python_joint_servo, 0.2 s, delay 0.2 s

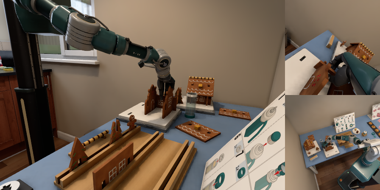R joints 59 16 -75 52 92 -49 -52, 627 31 93, 1 0 -100, 28 96 1, 19, tips 15 29 124, 23 63 125, 6 64 125, -10 40 64, -21 39 59. Torso joints 843. Base. Camera 622 -772 308, -12 96 -25, 99 13 2
arm.servo_j([1.023, 0.274, -1.308, 0.912, 1.597, -0.850, -0.913])
arm.gripper.move(0.019)
arm.move_thumb(0.015, 0.029, 0.124)
arm.move_index(0.023, 0.063, 0.125)
arm.move_middle(0.006, 0.064, 0.125)
arm.move_ring(-0.010, 0.040, 0.064)
arm.move_little(-0.021, 0.039, 0.059)
torso.move(0.843)
base.move(0.000, 0.000, 0.000)

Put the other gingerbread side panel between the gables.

arm.servo_j([1.053, 0.311, -1.309, 0.995, 1.576, -0.877, -0.840])
arm.gripper.move(0.020)
arm.move_index(0.023, 0.064, 0.125)
arm.move_middle(0.006, 0.065, 0.125)
arm.move_ring(-0.010, 0.040, 0.066)
